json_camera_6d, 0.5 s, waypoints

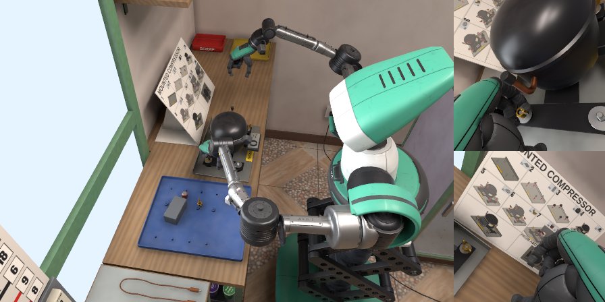R 51 -317 1413, 1 69 72, -99 -9 10, 30, tips 15 16 125, 15 78 125, 6 44 74, -10 40 66, -21 39 59. L -43 39 1317, -1 68 73, 37 68 -63, 31, tips 15 -16 124, 15 -82 125, 7 -43 74, -10 -41 65, -21 -39 59. Base. Camera 1848, 0 -69 -73
{"right": {"position": [0.051, -0.317, 1.413], "rotation": [-0.135, 0.718, -0.683, -0.991, -0.092, 0.098], "gripper": 0.030, "thumb": [0.015, 0.016, 0.125], "index": [0.015, 0.078, 0.125], "middle": [0.006, 0.044, 0.074], "ring": [-0.010, 0.040, 0.066], "little": [-0.021, 0.039, 0.059]}, "left": {"position": [-0.043, 0.039, 1.317], "rotation": [0.930, -0.262, 0.257, 0.367, 0.684, -0.631], "gripper": 0.031, "thumb": [0.015, -0.016, 0.124], "index": [0.015, -0.082, 0.125], "middle": [0.007, -0.043, 0.074], "ring": [-0.010, -0.041, 0.065], "little": [-0.021, -0.039, 0.059]}, "base": [0.000, 0.000, 0.000]}

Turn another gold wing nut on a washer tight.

{"right": {"position": [0.051, -0.317, 1.413], "rotation": [-0.135, 0.718, -0.682, -0.991, -0.093, 0.098], "gripper": 0.031, "thumb": [0.015, 0.015, 0.125], "index": [0.015, 0.078, 0.125], "middle": [0.006, 0.044, 0.074], "ring": [-0.010, 0.040, 0.066], "little": [-0.021, 0.039, 0.059]}, "left": {"position": [-0.073, 0.049, 1.308], "rotation": [0.930, -0.263, 0.255, 0.366, 0.682, -0.633], "gripper": 0.028, "thumb": [0.015, -0.017, 0.124], "index": [0.015, -0.076, 0.125], "middle": [0.007, -0.043, 0.074], "ring": [-0.010, -0.040, 0.066], "little": [-0.021, -0.039, 0.059]}, "base": [0.000, 0.000, 0.000]}
